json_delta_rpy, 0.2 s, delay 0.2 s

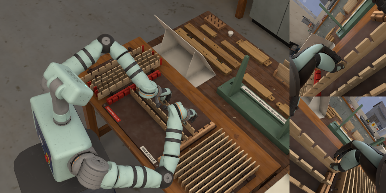R 596 -88 98, 0 0 -100, 98 17 0, 20, tips 12 23 105, 18 56 105, 3 56 105. L 567 80 84, 7 2 -100, -98 -21 -7, 2, tips 13 -32 104, 18 -45 106, 4 -46 105. Base. Camera -51 -904 1585, 28 55 -78, 89 -46 0

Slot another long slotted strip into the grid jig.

{"right": {"position": {"x": -0.2, "y": -0.2, "z": -0.9}, "grip": 0.07, "thumb": {"thumb_x": 0.1, "thumb_y": 1.4, "thumb_z": 0.1}, "index": {"index_x": 0.0, "index_y": -3.4, "index_z": 0.1}, "middle": {"middle_x": 0.0, "middle_y": -2.5, "middle_z": 0.1}}, "left": {"grip": 0.00}}
